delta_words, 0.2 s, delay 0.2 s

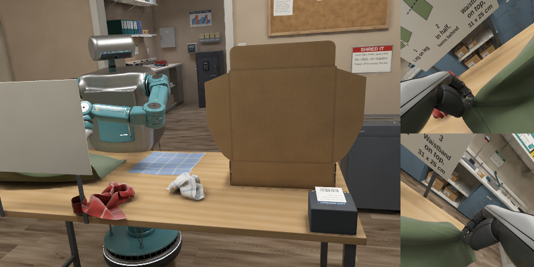R -881 381 1274, 0 100 -1, -40 0 -92, 0, tips 15 45 122, 19 58 125, 3 56 124. L -504 447 1263, 0 100 1, 0 -1 100, 0, tips 13 -45 122, 23 -57 125, 5 -59 125. Base. Camera 536, -2 27 96, 100 7 0

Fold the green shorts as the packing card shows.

R right 8 up 30 away 29 ccw 1t505530483i501476489m502491496 L right 5 up 16 away 16 cw 3 open 1t507471484i496522489m500514494 B500500500
